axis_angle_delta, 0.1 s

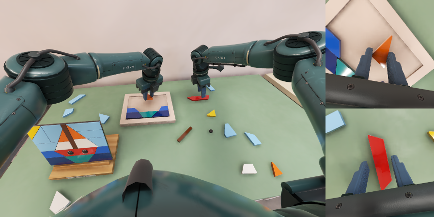R 598 -290 45, 0 -26 -97, -100 0 0, 42. L 587 -7 62, 21 13 -97, 53 -85 0, 27. Base. Head -8 46. Camera 109 -12 460, 69 -10 -72, -14 -99 0

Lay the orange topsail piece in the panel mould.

right position: 0.0 0.0 0.0
left position: 0.8 -1.4 -0.8; rotation: -0.10 -0.70 -0.71 1.4; gripper: 1.7
base: 0.0 0.0 0.0
